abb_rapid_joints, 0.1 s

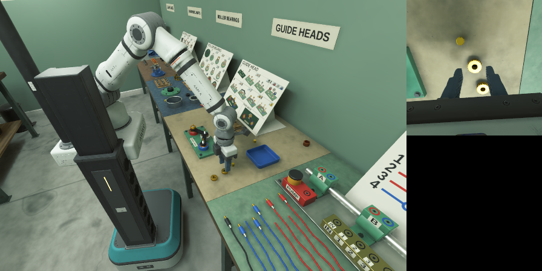R joints 119 46 95 0 38 -47, -221 -501 46, 0 0 -100, -95 -31 0, 40. Torso joints 568. Base. Camera -805 -400 637, 80 -3 -59, -8 -99 -6
MoveAbsJ [119.2,46.3,95.5,-0.3,38.3,-47.0], vmax, fine, tool0;
g_MoveTo 40.1;
Set_torso [567.6];
Set_base [0.0,0.0,0.0];

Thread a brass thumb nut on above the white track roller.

MoveAbsJ [119.2,46.7,95.5,-0.3,37.8,-46.9], vmax, fine, tool0;
